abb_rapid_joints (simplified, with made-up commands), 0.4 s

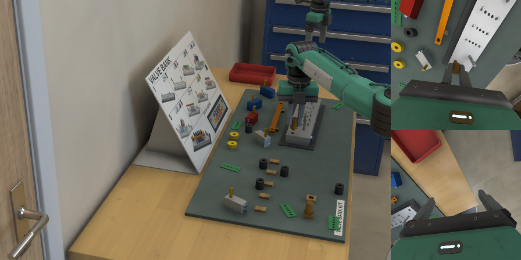R joints 91 15 -85 68 -91 95 -127, 703 -50 152, 0 0 -100, 0 -100 0, 110. L joints 69 71 -69 105 84 -93 155, 537 439 80, 0 0 -100, -85 -53 0, 17. Torso joints 580. Base. Camera -92 1880 837, 50 -74 -46, -82 -57 2
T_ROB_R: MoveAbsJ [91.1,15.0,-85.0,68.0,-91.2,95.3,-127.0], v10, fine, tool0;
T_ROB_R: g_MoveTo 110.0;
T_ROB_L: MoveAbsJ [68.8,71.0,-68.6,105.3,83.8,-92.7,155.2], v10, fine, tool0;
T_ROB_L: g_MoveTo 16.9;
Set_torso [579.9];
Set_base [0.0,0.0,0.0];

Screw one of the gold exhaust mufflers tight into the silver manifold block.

T_ROB_R: MoveAbsJ [91.1,15.0,-85.0,68.0,-91.2,95.2,-127.0], v10, fine, tool0;
T_ROB_L: MoveAbsJ [68.6,70.8,-68.6,105.0,83.6,-92.5,155.0], v10, fine, tool0;
T_ROB_L: g_MoveTo 0.1;
